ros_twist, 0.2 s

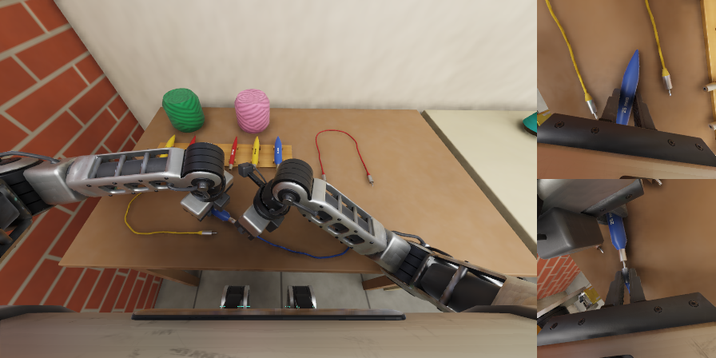R 277 58 27, -1 47 -88, 82 -50 -28, 11. L 330 150 24, 13 22 -97, 86 -52 0, 23. Base. Head 0 54. Camera 113 0 451, 59 0 -81, 0 -100 0

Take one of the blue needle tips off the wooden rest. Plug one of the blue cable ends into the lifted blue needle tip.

right_twist: {linear: {x: 0.019, y: 0.031, z: 0.000}, angular: {x: 0.04, y: 0.00, z: 0.00}}
right_gripper: {position: 0.000}
left_twist: {linear: {x: -0.005, y: -0.005, z: 0.001}, angular: {x: 0.00, y: 0.00, z: 0.00}}
left_gripper: {position: 0.000}
cmd_vel: {linear: {x: 0.000, y: 0.000}, angular: {z: 0.00}}
head: {pan: 0.00, tilt: 0.00}
